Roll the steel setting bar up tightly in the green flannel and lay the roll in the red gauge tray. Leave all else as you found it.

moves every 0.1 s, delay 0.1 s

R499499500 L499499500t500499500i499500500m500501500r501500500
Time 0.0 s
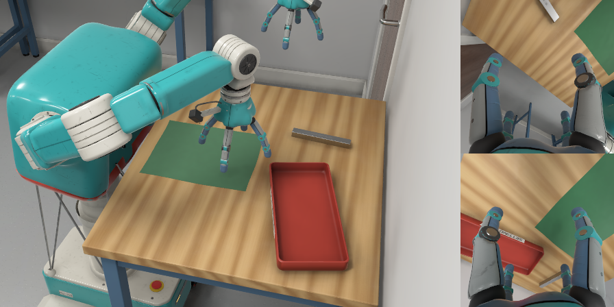C539 R506679469499600500529500596126t500427623i572500623m500572623r428500623e447637429 L543660562499600500470500404126t500573623i573500623m500427623r427500623e493622611

L502504494500497500500t500491500i491500500m500509500r509500500
L506513484500492500500t500488500i488500500m500512500r512500500
L511524472500486499500t500489500i489500500m500511500r511500500
L515532464499481499500t500492500i489500500m500511500r511500500
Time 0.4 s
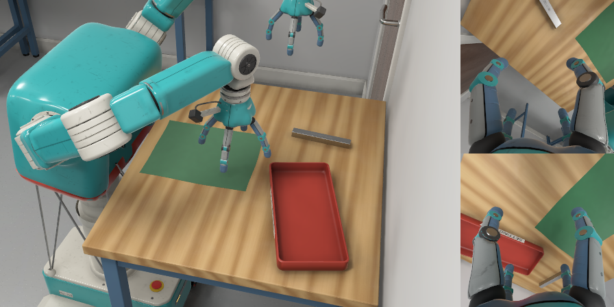C539 R506679469499600500529500596126t500427623i572500623m500572623r428500623e447637429 L546666555499600500482500402109t500561623i561500623m500439623r439500623e496624605

L517537458499478499500t500494500i489500500m500511500r511500500
L518539456499478499500t500495500i489500500m500511500r511500500
L517538457499479499500t500495500i489500500m500511500r511500500
L516535461499480499500t500494500i489500500m500511500r511500500
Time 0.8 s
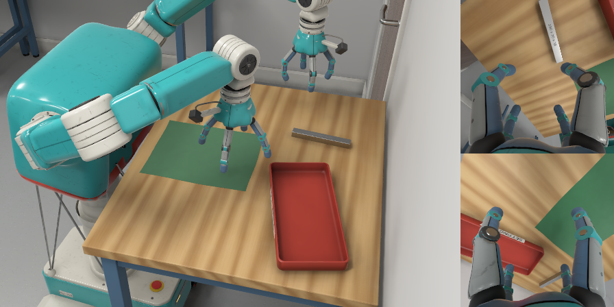C539 R506679469499600500529500596126t500427623i572500623m500572623r428500623e447637429 L554683536500600500515499401089t500554624i549500623m500451624r451500623e503634587

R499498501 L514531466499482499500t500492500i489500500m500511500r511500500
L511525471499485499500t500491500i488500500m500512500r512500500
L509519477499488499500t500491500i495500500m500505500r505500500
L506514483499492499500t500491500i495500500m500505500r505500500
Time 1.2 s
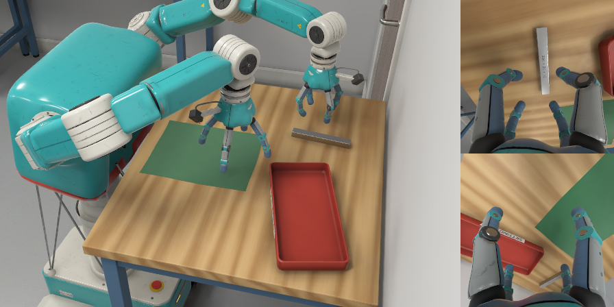C539 R506679469499600500529500596126t500427623i572500623m500572623r428500623e447637429 L560695523502600499538498408067t500544624i537500624m500463624r463500624e505648572

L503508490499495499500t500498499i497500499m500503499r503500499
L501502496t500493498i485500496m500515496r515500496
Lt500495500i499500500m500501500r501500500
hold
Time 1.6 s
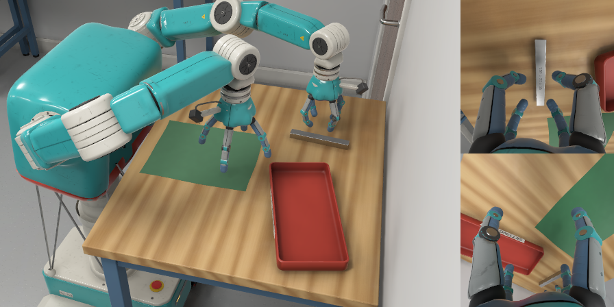C539 R506679469499600500529500596126t500427623i572500623m500572623r428500623e447637429 L561698520502600498542497409051t500536622i528500622m500472622r472500622e506652568

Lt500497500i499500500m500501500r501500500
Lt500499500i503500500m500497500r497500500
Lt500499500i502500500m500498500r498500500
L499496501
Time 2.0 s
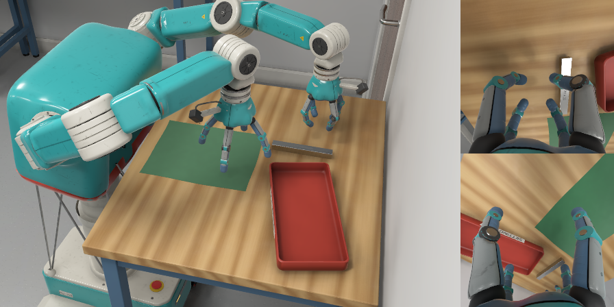C539 R506679469499600500529500596126t500427623i572500623m500572623r428500623e447637429 L561698520503600498542497409053t500534623i532500623m500468623r468500623e506652568

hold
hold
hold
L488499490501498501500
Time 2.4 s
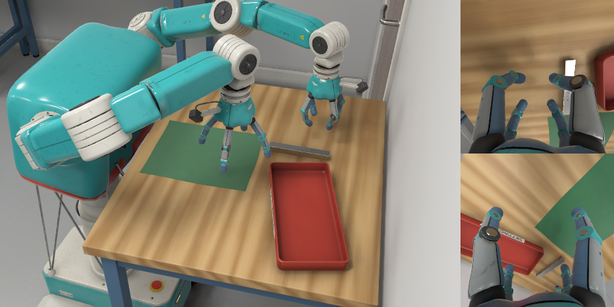C539 R506679469499600500529500596126t500427623i572500623m500572623r428500623e447637429 L561697520503600498542497409054t500534623i533500623m500467623r467500623e506652569

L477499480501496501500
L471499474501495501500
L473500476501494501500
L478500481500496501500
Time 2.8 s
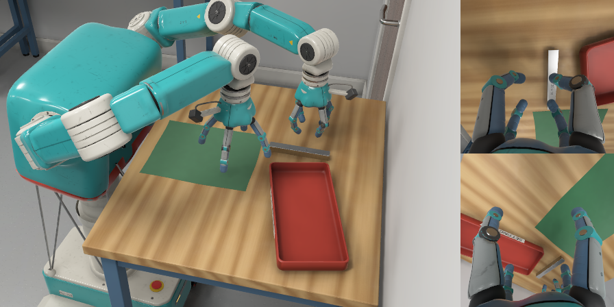C539 R506679469499600500529500596126t500427623i572500623m500572623r428500623e447637429 L551698510501600500549500413054t500534623i533500623m500467623r467500623e501650563

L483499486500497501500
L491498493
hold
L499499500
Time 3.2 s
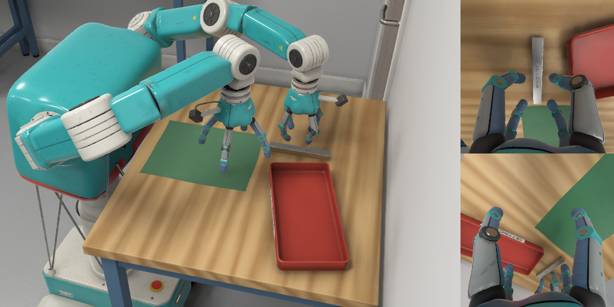C539 R506679469499600500529500596126t500427623i572500623m500572623r428500623e447637429 L546698506500600500551500414054t500534623i533500623m500467623r467500623e500650561

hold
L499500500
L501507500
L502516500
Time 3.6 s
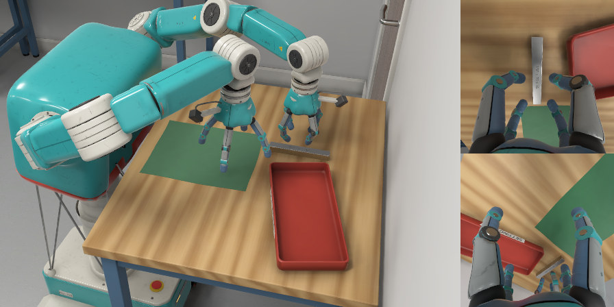C539 R506679469499600500529500596126t500427623i572500623m500572623r428500623e447637429 L546699506500600500551500414054t500534623i533500623m500467623r467500623e500651561

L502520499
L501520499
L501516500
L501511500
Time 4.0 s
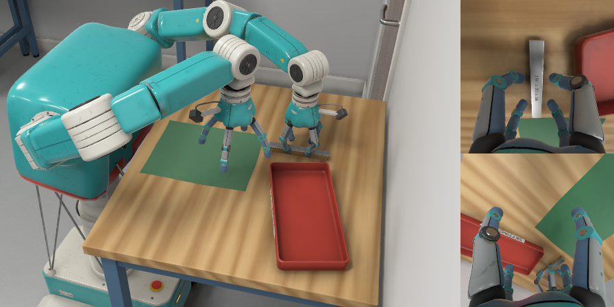C539 R506679469499600500529500596126t500427623i572500623m500572623r428500623e447637429 L547708506500600500551500414054t500534623i533500623m500467623r467500623e502653562

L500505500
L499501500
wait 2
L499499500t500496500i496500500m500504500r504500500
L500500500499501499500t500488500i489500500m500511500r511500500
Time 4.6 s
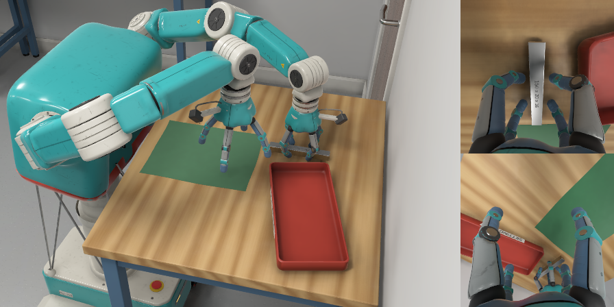C539 R506679469499600500529500596126t500427623i572500623m500572623r428500623e447637429 L548710506500600500551500414054t500533623i533500623m500467623r467500623e502654562

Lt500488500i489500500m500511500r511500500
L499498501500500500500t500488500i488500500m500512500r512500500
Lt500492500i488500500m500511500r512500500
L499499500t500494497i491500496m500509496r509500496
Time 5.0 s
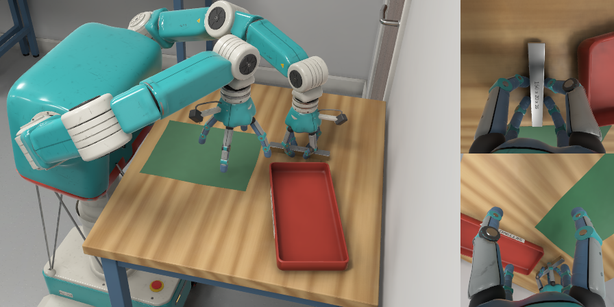C539 R506679469499600500529500596126t500427623i572500623m500572623r428500623e447637429 L548711506500600500550499414030t500521624i522500624m500478624r478500623e502653563

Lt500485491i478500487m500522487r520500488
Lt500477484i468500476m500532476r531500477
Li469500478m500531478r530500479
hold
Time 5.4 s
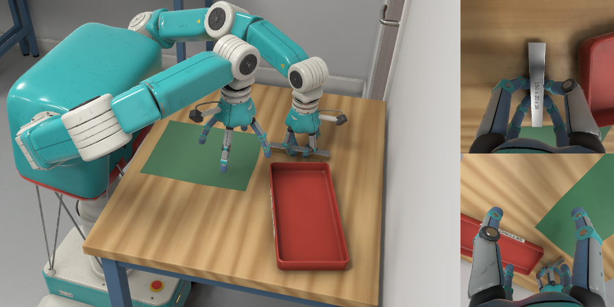C539 R506679469499600500529500596126t500427623i572500623m500572623r428500623e447637429 L548711506500600500551500414025t500518622i520500622m500480622r481500622e502654562

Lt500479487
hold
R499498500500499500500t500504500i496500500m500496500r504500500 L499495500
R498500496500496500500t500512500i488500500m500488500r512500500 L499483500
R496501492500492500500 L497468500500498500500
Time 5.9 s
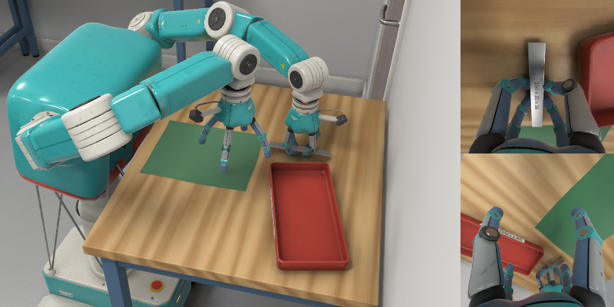C539 R506679469499600500528500596126t500430623i570500624m500570624r430500624e447637429 L548710506500600500550500414025t500518622i520500622m500480622r481500622e502653562

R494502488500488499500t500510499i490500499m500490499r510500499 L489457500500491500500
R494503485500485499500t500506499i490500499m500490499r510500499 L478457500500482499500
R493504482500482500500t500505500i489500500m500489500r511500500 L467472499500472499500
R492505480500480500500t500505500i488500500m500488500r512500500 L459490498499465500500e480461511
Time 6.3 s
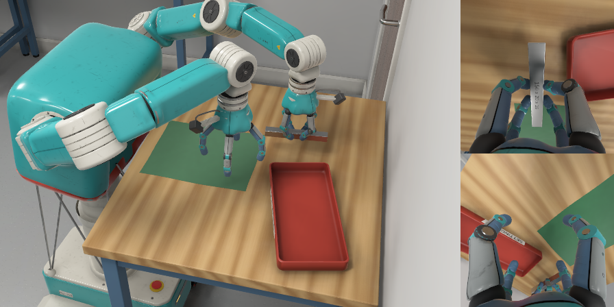C539 R504681463500600500508500600099t500443623i555500623m500555623r445500623e443640424 L541694505501600500567499425025t500518622i520500622m500480622r481500622e497642564

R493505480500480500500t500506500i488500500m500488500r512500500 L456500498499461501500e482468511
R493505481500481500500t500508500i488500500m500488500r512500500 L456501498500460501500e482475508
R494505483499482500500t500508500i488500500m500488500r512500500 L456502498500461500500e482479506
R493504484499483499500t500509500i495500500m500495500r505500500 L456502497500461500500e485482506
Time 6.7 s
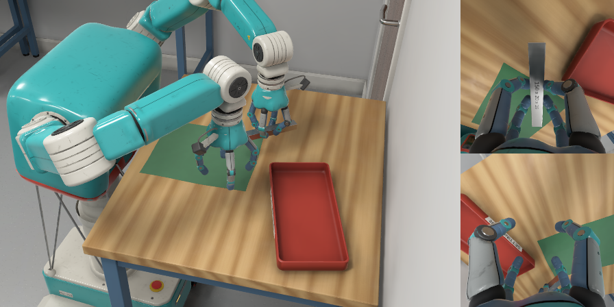C539 R501684454499600500478500598077t500451623i541500623m500541623r459500623e439644418 L523695504500600500597500475025t500518622i520500622m500480622r481500622e488630568

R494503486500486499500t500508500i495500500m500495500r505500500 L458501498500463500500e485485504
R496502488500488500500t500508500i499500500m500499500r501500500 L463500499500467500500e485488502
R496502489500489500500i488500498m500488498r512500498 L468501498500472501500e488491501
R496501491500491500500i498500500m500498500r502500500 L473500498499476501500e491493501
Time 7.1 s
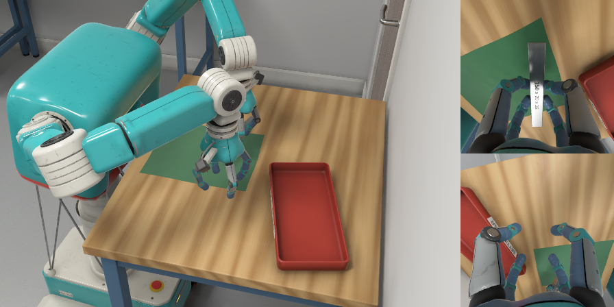C539 R499686448500600500458500591062t500461623i536500623m500536623r464500623e436646415 L505696503501600500596499527025t500518622i520500622m500480622r481500622e482624569

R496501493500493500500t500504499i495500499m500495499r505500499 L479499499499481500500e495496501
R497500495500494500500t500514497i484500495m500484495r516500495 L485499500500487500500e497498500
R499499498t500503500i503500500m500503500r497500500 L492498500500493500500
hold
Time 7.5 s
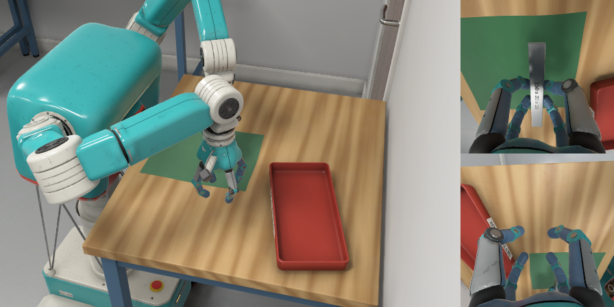C539 R498687445500600500449500586041t500470621i524500621m500524621r476500621e435647413 L497697502500600500586500551025t500518622i520500622m500480622r481500622e480623569

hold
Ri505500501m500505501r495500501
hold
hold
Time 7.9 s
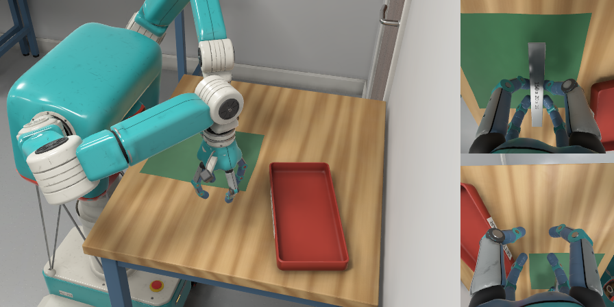C539 R498687445500600500449500586054t500466623i534500623m500534623r466500623e435647413 L497697502500600500586500551025t500518622i520500622m500480622r481500622e479623569

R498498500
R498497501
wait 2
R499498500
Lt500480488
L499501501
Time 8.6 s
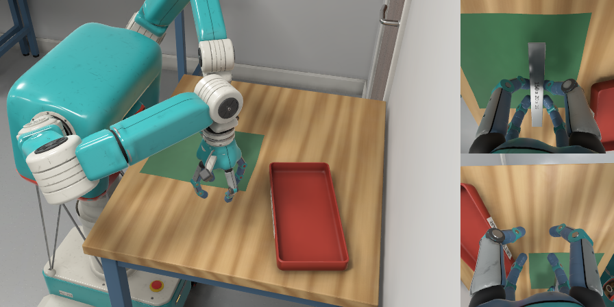C539 R498687445500600500449500586054t500466623i534500623m500534623r466500623e435647413 L497697502500600500586500551025t500518622i520500622m500480622r481500622e480623569

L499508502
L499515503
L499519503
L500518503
